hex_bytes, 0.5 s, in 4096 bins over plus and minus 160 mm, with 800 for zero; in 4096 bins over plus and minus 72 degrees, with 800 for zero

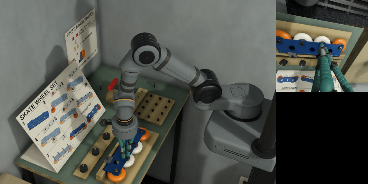R -40 1237 1025, 0 100 0, 45 0 -89, 8. Base. Camera 1304, 1 66 75, 100 -1 0

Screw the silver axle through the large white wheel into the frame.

7F77FB7FE80480F44AD11800800800
